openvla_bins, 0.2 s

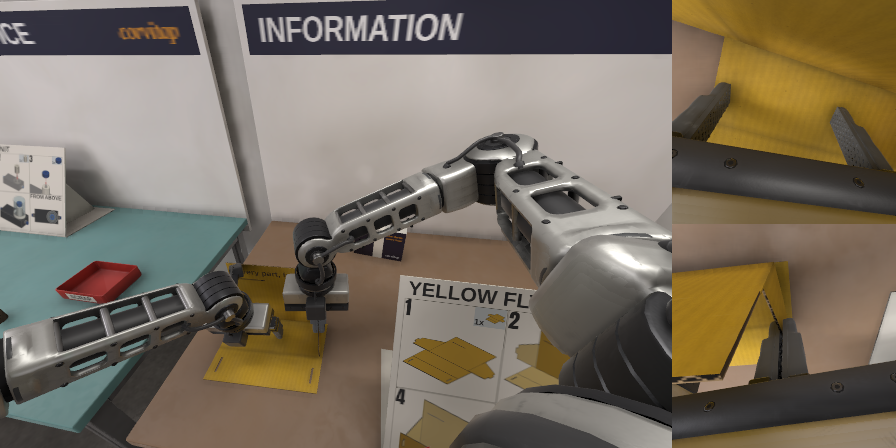R -34 202 495, 0 83 55, 100 -1 2, 1. L -179 237 543, 1 61 79, 100 2 -3, 100. Base. Camera 517, 0 -83 -56

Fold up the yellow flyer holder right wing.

125 130 129 130 144 138 0 128 128 128 128 128 128 232 128 128 128
